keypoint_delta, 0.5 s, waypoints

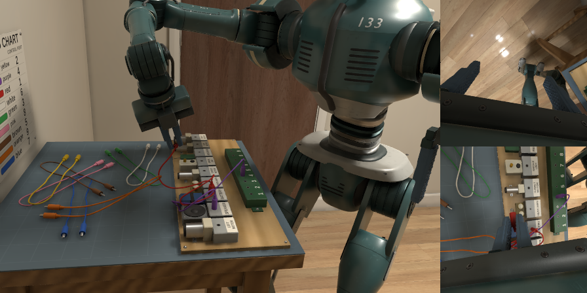R -84 298 753, 19 89 41, 92 -31 25, 10. L 308 216 373, 0 100 0, -72 0 69, 110. Base. Camera 444, 2 37 93, 100 -5 0

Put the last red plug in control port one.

R545491572587485353559495366 L500500500500500501500500501 B500500500
